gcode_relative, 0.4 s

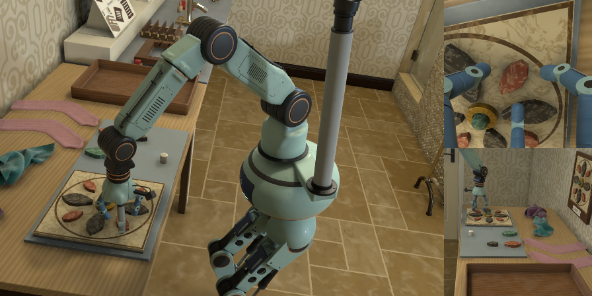R 477 206 57, -4 -4 -100, 84 54 -5, 65, tips 0 -45 147, 33 19 146, -33 19 146. Base. Camera 503 1180 921, -24 -81 -53, -97 21 12

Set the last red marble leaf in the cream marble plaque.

G91 G1 X0.2 Y0.0 Z71.6 A0.5 B-0.6 C0.0 S142.1
M100 (thumb) 0.0 -21.8 1.2
M100 (index) 22.8 13.4 0.5
M100 (middle) -22.9 13.5 0.3
